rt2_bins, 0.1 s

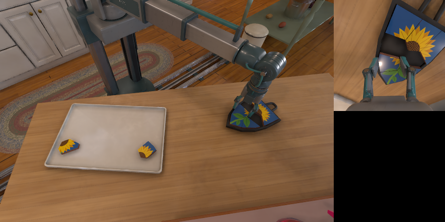R 877 121 36, 0 0 -100, 98 20 0, 54. Camera 1006 -381 627, -45 35 -82, 62 78 -1

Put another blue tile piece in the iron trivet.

0 128 128 128 128 128 128 84
